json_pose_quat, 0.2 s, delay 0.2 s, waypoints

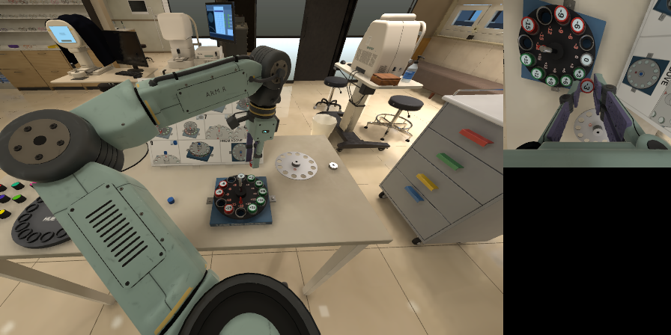R 624 -21 102, -3 11 -99, 97 26 1, 22. Base. Camera 238 -2 435, 72 -2 -69, -3 -100 0
{"arm": {"position": [0.624, -0.021, 0.102], "rotation": [0.044, -0.607, -0.793, -0.037], "gripper": 0.022}, "base": [0.000, 0.000, 0.000]}

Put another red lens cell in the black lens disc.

{"arm": {"position": [0.606, 0.050, 0.082], "rotation": [0.052, -0.564, -0.824, -0.035], "gripper": 0.012}}
